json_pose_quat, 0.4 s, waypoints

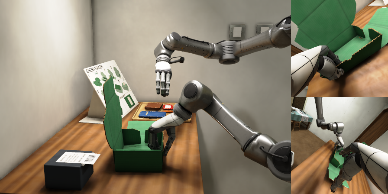R 621 -213 180, 0 27 -96, -3 96 27, 104, tips 9 -9 133, 24 111 135, 7 112 135, -11 112 131. L 612 112 46, 1 0 -100, -100 -5 -1, 0, tips 17 -41 133, 25 -55 135, 6 -56 134, -11 -55 131. Base. Camera 538 1118 463, 12 -97 -22, -99 -13 -1
{"right": {"position": [0.621, -0.213, 0.180], "rotation": [0.000, 0.013, -0.990, -0.138], "gripper": 0.104, "thumb": [0.009, -0.009, 0.133], "index": [0.024, 0.111, 0.135], "middle": [0.007, 0.112, 0.135], "ring": [-0.011, 0.112, 0.131]}, "left": {"position": [0.612, 0.112, 0.046], "rotation": [0.003, -0.726, 0.688, -0.002], "gripper": 0.000, "thumb": [0.017, -0.041, 0.133], "index": [0.025, -0.055, 0.135], "middle": [0.006, -0.056, 0.134], "ring": [-0.011, -0.055, 0.131]}, "base": [0.000, 0.000, 0.000]}

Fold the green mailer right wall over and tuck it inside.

{"right": {"position": [0.628, -0.243, 0.147], "rotation": [0.002, 0.022, -0.984, -0.175], "gripper": 0.078, "thumb": [0.011, 0.001, 0.133], "index": [0.024, 0.095, 0.136], "middle": [0.006, 0.095, 0.135], "ring": [-0.011, 0.095, 0.131]}, "left": {"position": [0.586, 0.095, 0.045], "rotation": [0.002, -0.726, 0.688, -0.001], "thumb": [0.018, -0.060, 0.127], "index": [0.023, -0.045, 0.130], "middle": [0.007, -0.052, 0.132], "ring": [-0.011, -0.051, 0.130]}}
